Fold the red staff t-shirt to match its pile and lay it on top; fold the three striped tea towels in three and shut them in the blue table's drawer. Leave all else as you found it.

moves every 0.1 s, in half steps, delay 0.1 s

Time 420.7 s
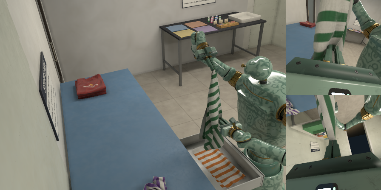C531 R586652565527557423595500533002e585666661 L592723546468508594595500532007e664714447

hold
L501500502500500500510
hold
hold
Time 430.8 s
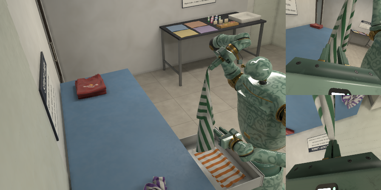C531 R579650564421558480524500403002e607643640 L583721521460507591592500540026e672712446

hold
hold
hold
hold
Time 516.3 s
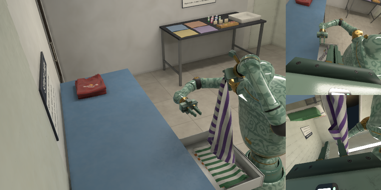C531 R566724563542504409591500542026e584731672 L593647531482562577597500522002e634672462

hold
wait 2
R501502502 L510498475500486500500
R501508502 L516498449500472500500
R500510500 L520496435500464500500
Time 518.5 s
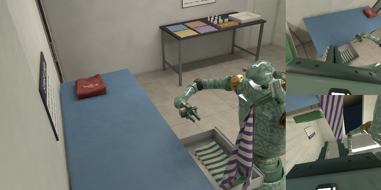C531 R565737565537503407593500537026e587735674 L609654476426563521528500596002e675681438

R498524504 L502546493
R498524504500502500500 L498550507500498500500
R498522504500504500500 L499550508
R500522503 L499550508
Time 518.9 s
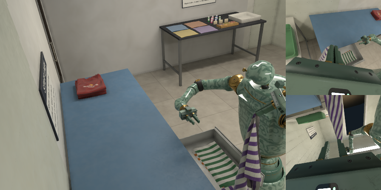C531 R564742566535503406594500535026e588737675 L610663472424564515519500598002e680687436

R500522503501502502500 L499546511
R498516501 L491530529
R498510501500502500500 L481514548
R498506504 L478504559
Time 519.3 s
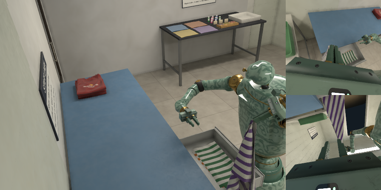C531 R564746566533504406594500533026e589739675 L609672475425564515519500598002e682692434

R498504504 L477502562
R498504501 L478502559
R500504500 L478504559
R500506500 L478504559
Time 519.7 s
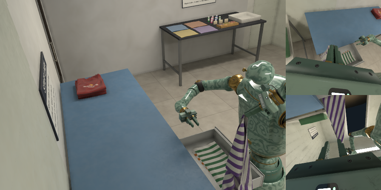C531 R563747567532504405595500532026e589739675 L603673489425564514519500598002e671686437

R500506503 L478504559
R500504503 L479502558
R500504500 L479502558
R500504500 L478502559
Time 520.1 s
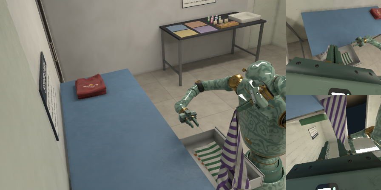C531 R563749567532504405595500532026e590740675 L599674500425564515519500598002e663682440

R501506502 L478504559
R500506503 L478504559
R500506503 L478504559
R498504501 L478502559
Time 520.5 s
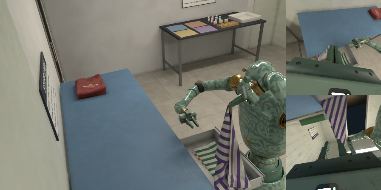C531 R563750567532504405595500532026e590740675 L594675513425564515519500598002e653677446

R500504500 L481502554
R500502500 L489502533
L498500513
hold
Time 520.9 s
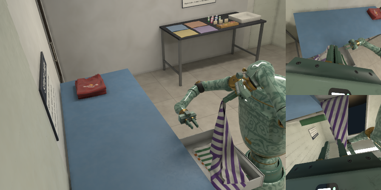C531 R562751567532503405595500532026e590741674 L589676524425564515519500598002e645673453

hold
hold
hold
hold
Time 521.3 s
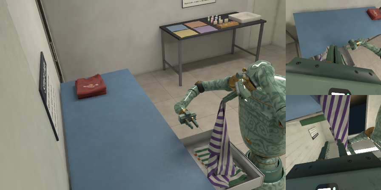C531 R562751567532504405595500532026e590741674 L589676524425564515519500598002e645673453

hold
hold
hold
hold
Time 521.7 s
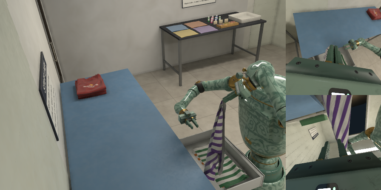C531 R562751567532504405595500532026e590741674 L589676524425564515519500598002e645673453

hold
hold
hold
hold
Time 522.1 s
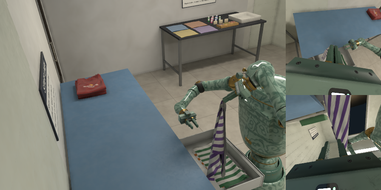C531 R562751567532504405595500532026e590741674 L589676524425564515519500598002e645673453

hold
hold
hold
hold
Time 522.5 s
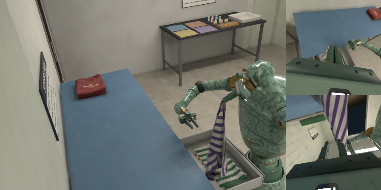C531 R562751567532504405595500532026e590741674 L589676524425564515519500598002e645673453

hold
hold
hold
hold
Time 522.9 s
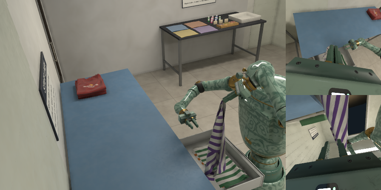C531 R562751567532504405595500532026e590741674 L589676524425564515519500598002e645673453

hold
hold
hold
hold
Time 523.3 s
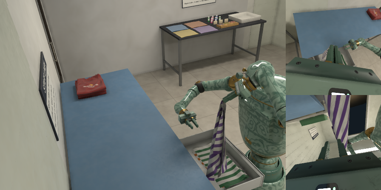C531 R562751567532504405595500532026e590741674 L589676524425564515519500598002e645673453

hold
hold
hold
hold
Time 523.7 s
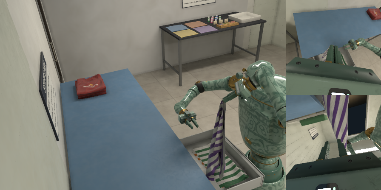C531 R562751567532504405595500532026e590741674 L589676524425564515519500598002e645673453

hold
hold
hold
hold
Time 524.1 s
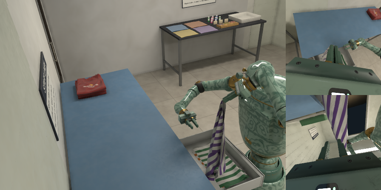C531 R562751567532504405595500532026e590741674 L589676524425564515519500598002e645673453

hold
hold
hold
hold
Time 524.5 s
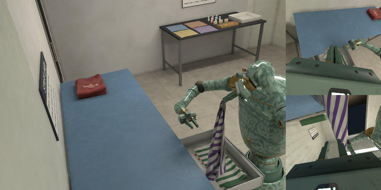C531 R562751567532504405595500532026e590741674 L589676524425564515519500598002e645673453

hold
hold
hold
hold
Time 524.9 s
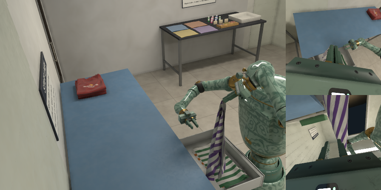C531 R562751567532504405595500532026e590741674 L589676524425564515519500598002e645673453

hold
R499512520 L500520506499504498500
R495526537503500500500 L498544510499506498500
R494532545 L496554511500508497500
R496532544504500502500 L498554510500508497500
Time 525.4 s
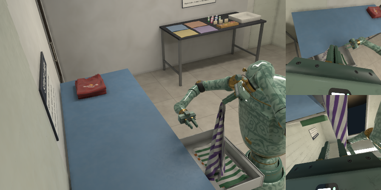C531 R562753571532504405595500532026e591740676 L589680525426565516522500598002e644675452

R496530544 L498554510499508496500
R494530542504498502500e508490512 L496552514499508496500
R496528535503500500500e506490510 L494542529500508497500
R500524527 L492530542499508498500
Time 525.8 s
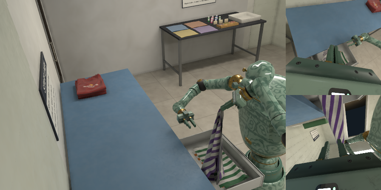C531 R561760580533507406595500533026e594739679 L588692527428567520527500596002e641682450

R503522524 L492522549499508498500
R501520523501502502500 L491522550500508497500
R501520523 L490522549500508497500
R501520523503502500500 L491522550499508498500
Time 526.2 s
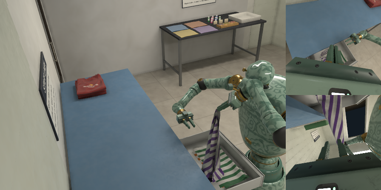C531 R561766586531508405595500531026e596739681 L586699538431569524533500594002e631683457

R501522523 L491522550499508498500
R503522524503500500500 L491522550499508498500
R501520523501500502500 L491522550502508499500
R501520523501502502500 L491522550502508499500
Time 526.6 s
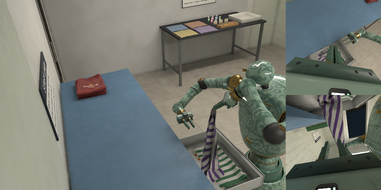C531 R561770590531509405595499531026e597739682 L584703547434570527538501593002e626683463

R501522523 L491522550499508498500
R501520523503502500500 L491520548499508498500
R502512514 L494512529
L499504508
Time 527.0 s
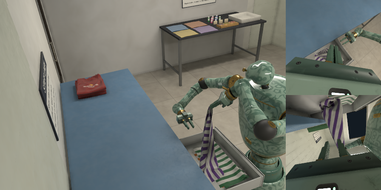C531 R561774595529510405596500529026e599739684 L581708558436571530543500590002e619684471

hold
hold
L501498502500502500500
hold
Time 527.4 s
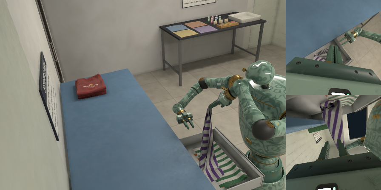C531 R561775596529511405596499529026e599739684 L581708559436571531544500590002e619684472

hold
hold
hold
hold
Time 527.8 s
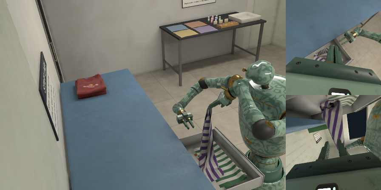C531 R561775596529511405596499529026e599739684 L581708559437571531544500590002e619685472

hold
hold
hold
hold
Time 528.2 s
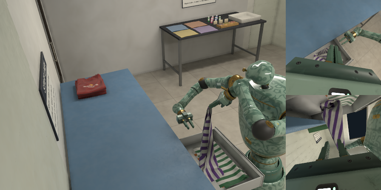C531 R561775596529511405596499529026e599739684 L581708559437571531544500590002e619685472

hold
hold
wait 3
R504484489497500500500 L504468480501504502500
R508468479494500500503 L508436461502510506500
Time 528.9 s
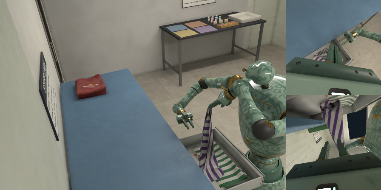C531 R561775596529511405596499529026e599739684 L581708559437571531544500590002e619685472

R510458472 L512422450502512506500
R509458474496500498500 L512422453504512505500
R509460476494500500500 L510422457504512505500
R509462476494500500500 L509422455502512506500
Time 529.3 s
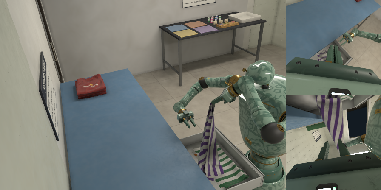C531 R562767591529508405596500529029e599737684 L583694550437568538551500586002e626683463

R510460475494500500500 L510422454502510506500
R509460474494500500500 L511426455504512505500
R509466476493502498500 L509438468503516503500
R507472478493502498500 L508452482501522502500
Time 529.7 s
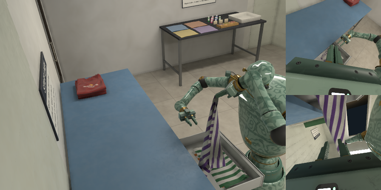C531 R564759586529504405596501529029e599736684 L585678540438564545558500581002e634680457

R508476479493502498500 L508458491501524502500
R507474478493504498500 L508458491501524502500
R509476476493504498500 L506458489501522502500
R510476478493502498500 L506458489501524502500
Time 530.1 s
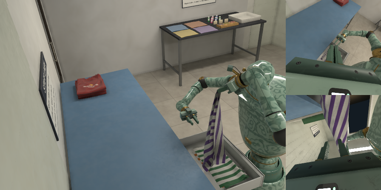C531 R566754581528499404596501528029e599737684 L587668537445563555571500571002e635680455

R508476479493502498500 L508458491501524502500
R508476479493504498500e496498498 L509458489502524499500
R508476479493504498500 L509458489500524500500
R508474479494502500500 L509458489501524502500
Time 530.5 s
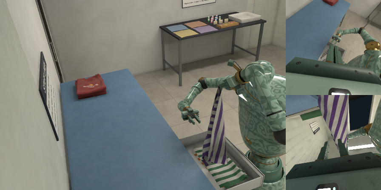C531 R568748575525493403597501525029e598738683 L588658534457563565583499555002e635677457

R507474478493502498500 L509458489501522502500
R509476476493502498500 L509458489503522500500
R510476478493504498500 L509458489501524502500
R508476479 L509462489501522502500
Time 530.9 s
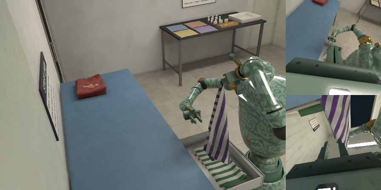C531 R569743571524488404597501524029e597739682 L590649532468562572591500540002e635673460

R505486488496502498500 L508476493500514500500
L503490497
hold
R501498502
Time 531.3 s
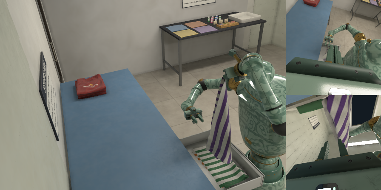C531 R570741568522486404597500522029e597740681 L591645531475562575595500532002e635671462

hold
hold
hold
hold
